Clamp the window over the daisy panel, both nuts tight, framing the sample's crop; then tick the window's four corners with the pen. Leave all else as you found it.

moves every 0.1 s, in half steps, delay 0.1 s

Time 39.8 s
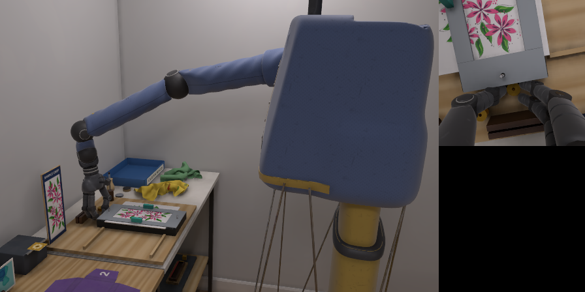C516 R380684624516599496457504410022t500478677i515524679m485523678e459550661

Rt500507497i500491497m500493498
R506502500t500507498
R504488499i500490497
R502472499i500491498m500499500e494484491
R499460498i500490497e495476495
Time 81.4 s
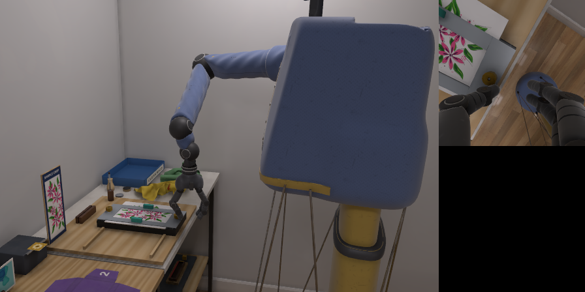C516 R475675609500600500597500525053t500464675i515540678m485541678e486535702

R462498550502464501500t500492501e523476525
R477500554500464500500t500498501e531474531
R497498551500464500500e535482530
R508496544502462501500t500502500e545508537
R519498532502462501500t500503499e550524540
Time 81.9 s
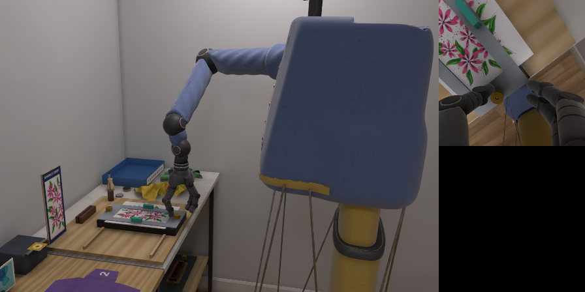C516 R466675621500600500579500562064t500453677i515540678m485541678e492529707

R526498520500462500500t500504499e541516530
R528498503500462500500
R524498489502460499500t500502500
R512498476502460499500
R499498467500462500500
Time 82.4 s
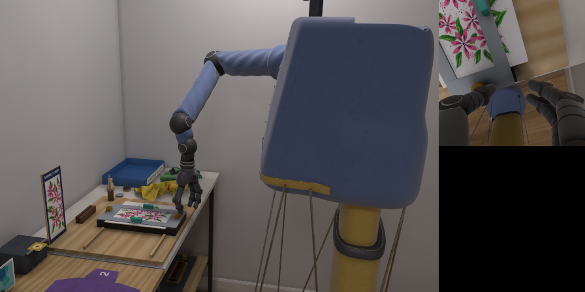C516 R472675625500600501550500586060t500458677i515540678m485541678e499531712

R486498464500462500500t500498500
R472496464500462500500t500495501e465494470
R457496472500462500500t500494501e465486470
R449496479501464502500t500493501
R460498482501480502500t500496500
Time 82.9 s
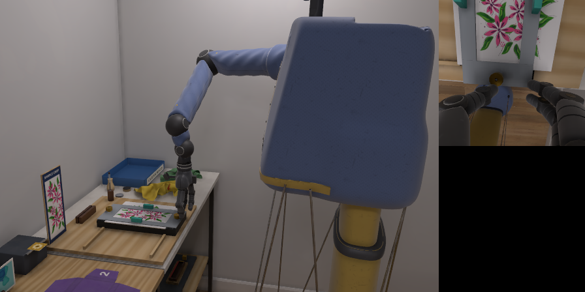C516 R468675617500600500515500599059t500459677i515540678m485541678e490530705

R484498479
R501498473t500501500
R504500468t500503500
R504500478
R502498491
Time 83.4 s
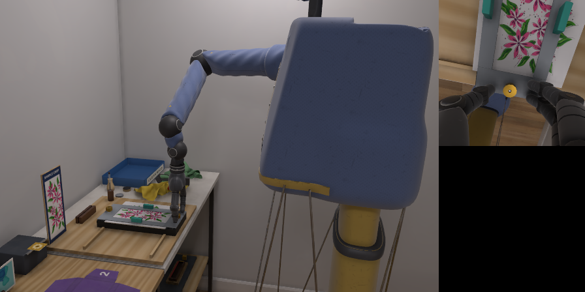C516 R462675611500600500506500600062t500456677i515540678m485541678e484531700

hold
hold
Rt500504500i500496500m500496500
Rt500505500m500495500
Rt500505500i500495500
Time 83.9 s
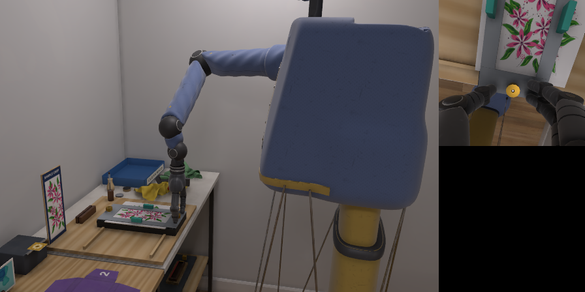C516 R462675611500600500506500600057t500459677i515538678m485539678e483531699

Rt500505500i500495500m500495500
Rt500506500i500495500m500495500
Rt500506500i500495500m500495500
Rt500506500i500496500m500495500
Rt500506500i500496500m500495500
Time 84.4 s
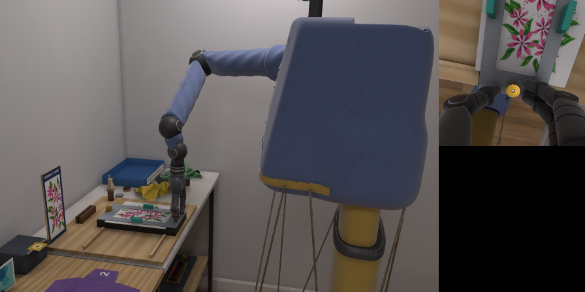C516 R462675611500600500506500600042t500467677i515532678m485532678e483531699

Rt500506500i500496500m500496500
Rt500506500i500496500m500496500
Rt500506500i500496500m500496500
Rt500505500i500496500m500496500
Rt500505500i500496500m500496500
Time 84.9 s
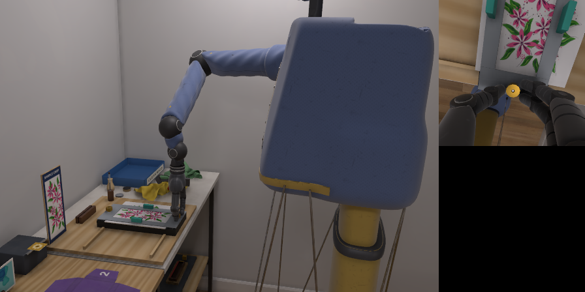C516 R462675611500600500506500600026t500477677i515525678m485525678e483531699

Rt500501499i500496500m500496500
Rt500500499i500496500m500496500
R501498498i500496500m500496500
Ri500496500m500496500
Ri500496500m500499500
Rt500510497i500493498m500493498
Rt500521491i500485494m500485494
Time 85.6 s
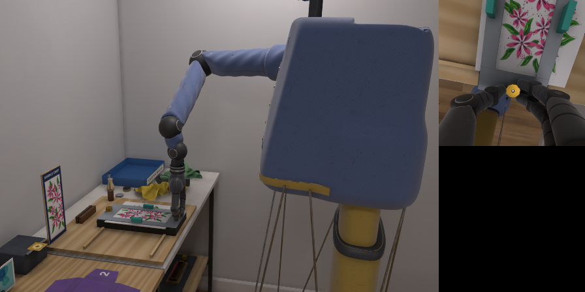C516 R462675611500600500506500600019t500477676i515519678m485520678e483531699

Rt500530485i500478490m500478490
R501496498500504500500t500527486m500480491
R501496498500514500500t500528486i500478490m500480491
R499496498500532500500t500527487m500480492
R499496498500548500500
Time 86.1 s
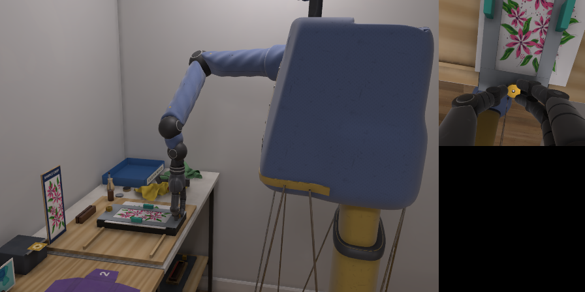C516 R462676610500600500511500599013t500481675i515518677m485516677e483531699

R499496498500562500500e511514509
R499496498500572500500
R499496498500576500500e511514509
R500496500500578500500
R500496500500578500500
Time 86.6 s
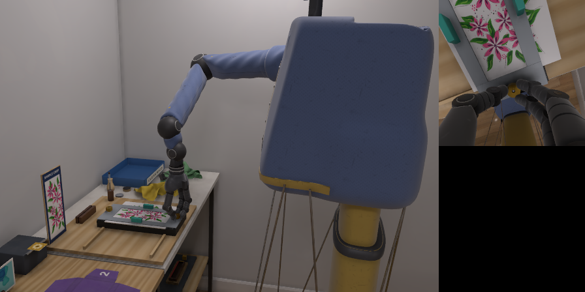C516 R462676610500600501565499576013t500482675i515518677m485516677e485535700

R500496500500578500500e514514513
R500496500501578502500
R500496500501578502500
R500496500498576501500
R500496500498576501500e515512510
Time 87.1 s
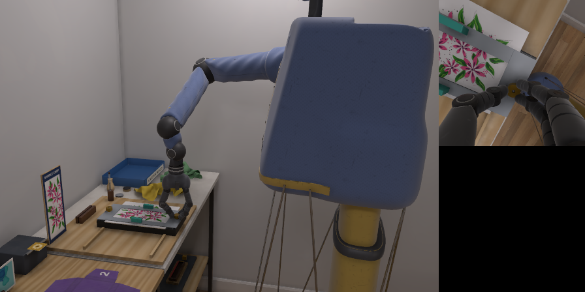C516 R461676611500600501599500511013t500482675i515518677m485516677e488540702

R500496500500578500500
R500496500500578500500
R502496499500578500500
R502496499501578502500e513512509
R502496499501576502500
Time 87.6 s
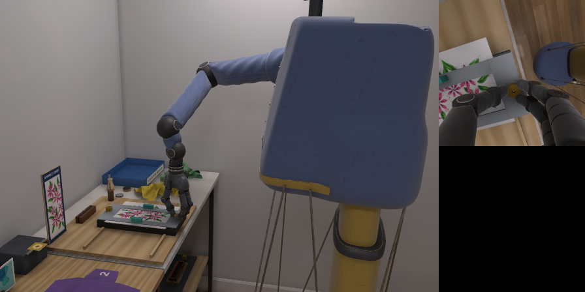C516 R461676611501600500581499441013t500482675i515518677m485517677e491545705

R500496500500576500500
R500496500500578500500
R500494500500578500500e512512507
R502496499500578500500
R501496498500578500500
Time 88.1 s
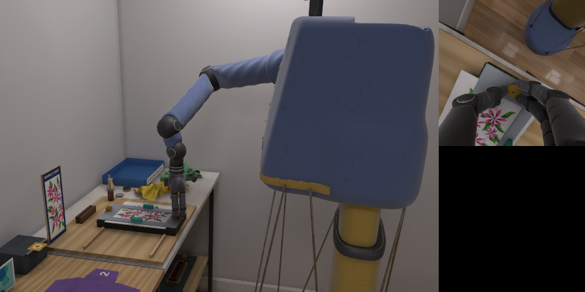C516 R462676612501600500520500402013t500482675i515518677m485517677e494549706

R499494498501576502500e510508508
R500494500501576502500
R499496498500578500500
R499496498500578500500i500477490
R499494498500578500500e503496503
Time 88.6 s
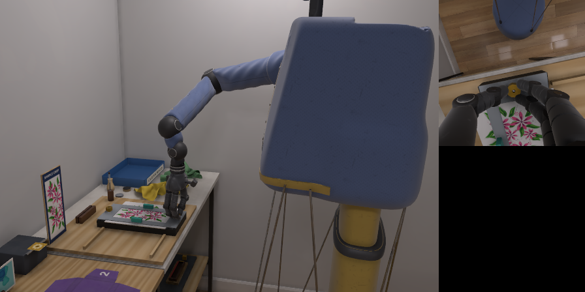C516 R462676612500600499455500411013t500482675i515518677m485517677e497553707

R499494498500578500500e489472499
R499496498500578500500e494480500
R499494498500572500500
R498494501500544500500
R498494501501516502500
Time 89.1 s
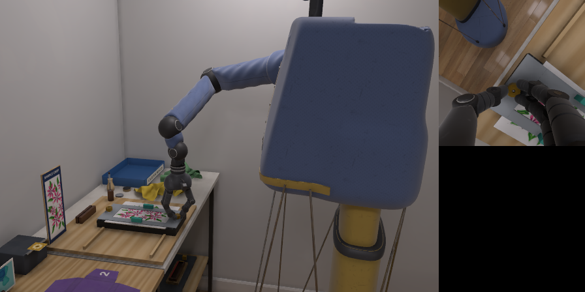C516 R463676611500600500407500464013t500482675i515518677m485516677e496551707

hold
hold
R501498498500500500500
hold
hold
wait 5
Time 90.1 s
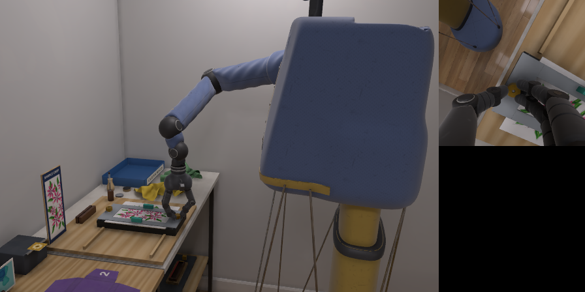C516 R463676611499600499403499477012t500482675i515518677m485516677e496552707

Rt500525489m500481492
Rt500512495i500489496m500491496
Rt500499500i500500501m500500501
Rt500499500i500502500m500501500
Rt500498500i500503500m500503500
Rt500497499i500503499m500504499
Rt500492500i500507500m500510500
Rt500492501i500508500m500510501
Rm500507501
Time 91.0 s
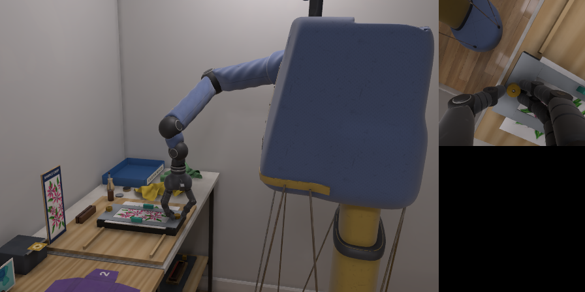C516 R463676611500600499403499477027t500474675i515524678m485524677e496552707

Ri500503501
hold
R499496498500486500500
R498496501502462499500i500499500
R498496501502438499500
